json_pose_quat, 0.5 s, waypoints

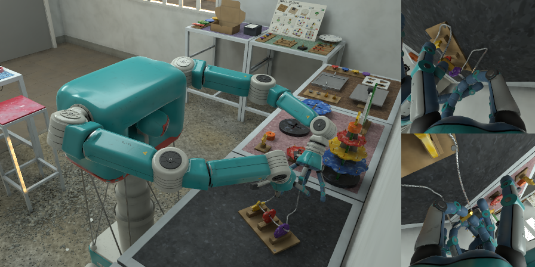R 580 125 90, 1 64 -77, 1 76 64, 5, tips 0 -10 110, 76 0 122, 0 9 110, -75 0 121. L 627 127 93, -1 -64 -77, 1 77 -64, 0, tips 0 5 111, 76 0 122, 0 -7 112, -76 0 122. Base. Camera 796 -757 817, -45 72 -53, 84 55 3
{"right": {"position": [0.580, 0.125, 0.090], "rotation": [0.003, 0.008, 0.939, 0.343], "gripper": 0.005, "thumb": [0.000, -0.010, 0.110], "index": [0.076, 0.000, 0.122], "middle": [0.000, 0.009, 0.110], "ring": [-0.075, 0.000, 0.121]}, "left": {"position": [0.627, 0.127, 0.093], "rotation": [0.002, -0.004, -0.941, 0.337], "gripper": 0.000, "thumb": [0.000, 0.005, 0.111], "index": [0.076, 0.000, 0.122], "middle": [0.000, -0.007, 0.112], "ring": [-0.076, 0.000, 0.122]}, "base": [0.000, 0.000, 0.000]}

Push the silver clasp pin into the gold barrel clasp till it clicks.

{"right": {"gripper": 0.000, "thumb": [0.000, 0.003, 0.099], "middle": [0.000, -0.010, 0.094]}, "left": {"position": [0.622, 0.122, 0.091], "thumb": [0.000, -0.010, 0.097], "index": [0.077, 0.000, 0.122], "middle": [0.000, 0.015, 0.091]}}
